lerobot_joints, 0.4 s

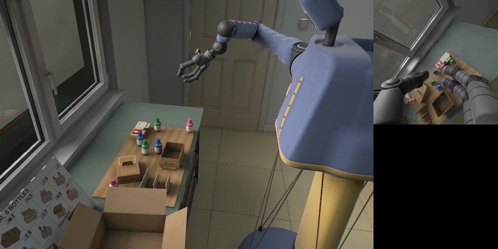R joints 87 71 -71 142 -85 -32 -59, 676 -361 428, 74 -1 -67, -55 -59 -59, 30, tips 0 -27 176, 15 25 178, -15 25 178. Torso joints 740. Base. Camera 396 1185 1060, 14 -84 -52, -99 -17 1
{"j1.pos": 87.4, "j2.pos": 70.9, "j3.pos": -70.5, "j4.pos": 141.9, "j5.pos": -84.7, "j6.pos": -32.3, "j7.pos": -59.3, "grip.pos": 20, "thumb_x.pos": 0.0, "thumb_y.pos": -26.8, "thumb_z.pos": 176.3, "index_x.pos": 15.2, "index_y.pos": 25.4, "index_z.pos": 177.9, "middle_x.pos": -15.2, "middle_y.pos": 25.4, "middle_z.pos": 177.9, "t1.pos": 739.6, "forward.pos": 0.0, "left.pos": 0.0, "turn_left.pos": 0.0}

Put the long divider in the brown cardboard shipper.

{"j1.pos": 98.6, "j2.pos": 67.4, "j3.pos": -82.4, "j4.pos": 141.1, "j5.pos": -85.5, "j6.pos": -29.9, "j7.pos": -53.0, "grip.pos": 20, "thumb_x.pos": 0.0, "thumb_y.pos": -27.5, "thumb_z.pos": 176.4, "index_x.pos": 15.2, "index_y.pos": 25.7, "index_z.pos": 177.9, "middle_x.pos": -15.2, "middle_y.pos": 25.7, "middle_z.pos": 177.9, "t1.pos": 729.1, "forward.pos": 0.0, "left.pos": 0.0, "turn_left.pos": 0.0}
